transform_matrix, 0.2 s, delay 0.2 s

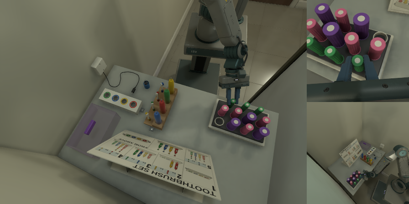R 522 144 87, 66 21 -72, 29 -96 -1, 22. Camera 889 -54 775, -39 -20 -90, -24 96 -11
matrix: 0.692 0.294 0.659 0.522 0.205 -0.956 0.211 0.144 0.692 -0.011 -0.721 0.087; gripper: 0.022

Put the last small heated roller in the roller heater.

matrix: 0.693 0.294 0.659 0.522 0.205 -0.956 0.212 0.144 0.692 -0.012 -0.722 0.086; gripper: 0.037
